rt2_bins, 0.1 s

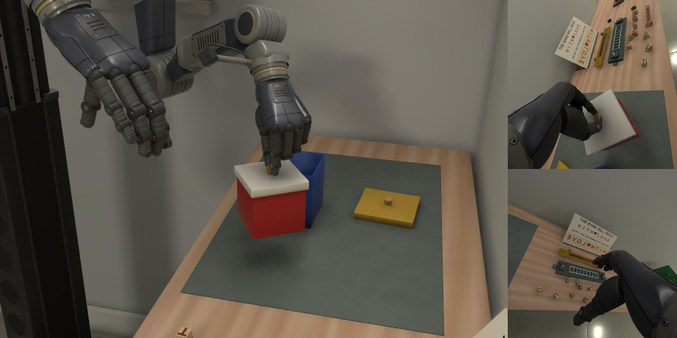R 463 -241 357, 0 0 -100, 100 0 0, 96, tips 15 -12 123, 21 106 124, 4 106 125, -13 107 122, -28 104 102. L 462 85 184, 0 -2 -100, -81 58 -1, 6, tips 15 -30 125, 16 -55 126, 6 -45 65, -10 -42 58, -22 -41 52. Base. Camera 966 -708 625, -51 74 -43, 82 57 0

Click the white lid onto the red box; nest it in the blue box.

0 128 128 128 128 128 128 0 128 128 128 128 128 128 128 128 128 128 128 128 128 128 128 124 138 138 129 129 141 255 128 128 128 128 128 128 128 128 128 128 128 128 128 128 128 128 128 128
